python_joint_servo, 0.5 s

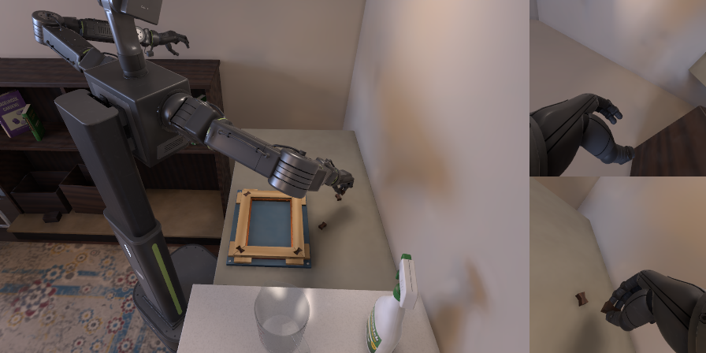R joints 31 89 -69 105 10 -29 81, 451 -514 85, 17 -15 -97, 97 -16 19, 8, tips 13 27 104, 20 48 105, 5 48 105, -8 34 48, -18 34 44. L joints 33 112 -44 123 131 1 -46, 484 365 380, 63 1 -78, -69 47 -55, 45, tips 12 -10 104, 20 -68 105, 5 -68 105, -9 -33 56, -18 -33 50. Torso joints 816. Base. Camera -348 -844 881, 56 49 -66, 65 -76 -1
right.servo_j([0.548, 1.556, -1.205, 1.833, 0.169, -0.511, 1.421])
right.gripper.move(0.008)
right.move_thumb(0.013, 0.027, 0.104)
right.move_index(0.020, 0.048, 0.105)
right.move_middle(0.005, 0.048, 0.105)
right.move_ring(-0.008, 0.034, 0.048)
right.move_little(-0.018, 0.034, 0.044)
left.servo_j([0.580, 1.962, -0.767, 2.155, 2.278, 0.014, -0.809])
left.gripper.move(0.045)
left.move_thumb(0.012, -0.010, 0.104)
left.move_index(0.020, -0.068, 0.105)
left.move_middle(0.005, -0.068, 0.105)
left.move_ring(-0.009, -0.033, 0.056)
left.move_little(-0.018, -0.033, 0.050)
torso.move(0.816)
base.move(0.000, 0.000, 0.000)

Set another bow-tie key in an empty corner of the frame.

right.servo_j([0.490, 1.552, -1.203, 2.182, 0.230, -0.772, 1.456])
right.gripper.move(0.000)
right.move_thumb(0.014, 0.038, 0.101)
right.move_index(0.019, 0.043, 0.104)
right.move_middle(0.005, 0.043, 0.103)
right.move_little(-0.018, 0.034, 0.043)
left.servo_j([0.580, 1.961, -0.766, 2.156, 2.278, 0.015, -0.810])
left.move_thumb(0.012, -0.011, 0.104)
left.move_index(0.020, -0.067, 0.105)
left.move_middle(0.005, -0.069, 0.105)
